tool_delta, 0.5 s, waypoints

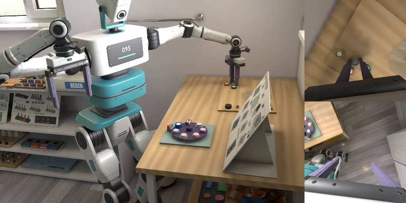R -324 444 1108, 0 100 0, -72 0 -69, 128. L 454 723 1888, 0 100 0, 46 0 -89, 32. Base. Camera 748, -3 40 92, 100 7 0

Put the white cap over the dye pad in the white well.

R500500500 L472520458500500500491 B500500500
